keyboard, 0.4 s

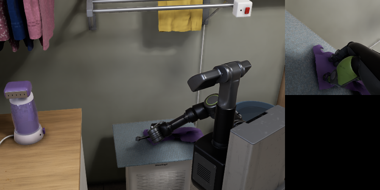R 58 1109 1497, 3 93 36, 9 -36 93, 31, tips 16 27 113, 26 74 114, 7 74 115, -12 47 64, -26 44 58. Camera 1149, 0 50 87, 100 1 0

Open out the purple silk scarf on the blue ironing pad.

> a10 f1 s25
